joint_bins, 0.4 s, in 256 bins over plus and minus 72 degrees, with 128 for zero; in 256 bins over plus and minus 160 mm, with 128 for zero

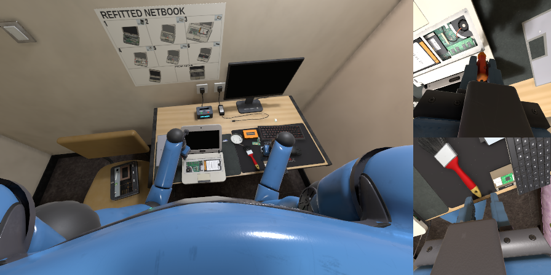R joints 29 -4 114 0 -110 -18, 361 -368 855, 0 0 -100, -18 -98 -1, 30. L joints -18 1 109 0 -110 164, 416 105 856, 0 0 -100, 56 83 0, 20. Torso joints 705. Base. Head -5 60. Camera 95 -6 1614, 50 -4 -87, -8 -100 0

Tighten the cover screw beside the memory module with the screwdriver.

128 128 128 128 128 128 81 128 128 128 128 128 46 0 128 128 128 128 128 128
